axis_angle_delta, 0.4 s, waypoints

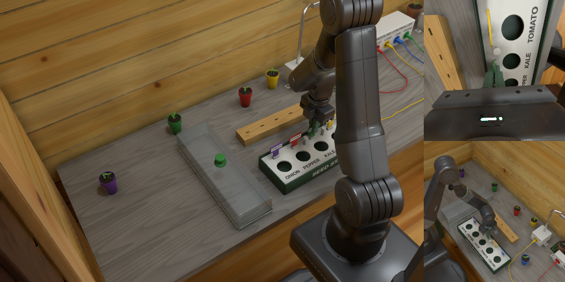R 429 -176 92, 0 0 -100, -100 -2 0, 2. Base. Camera -254 555 1077, 61 -31 -73, -51 -86 -6

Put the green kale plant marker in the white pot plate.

position: 0.0 0.0 0.0; rotation: -0.28 -0.96 -0.07 0.1; gripper: 1.8
base: 0.0 0.0 0.0
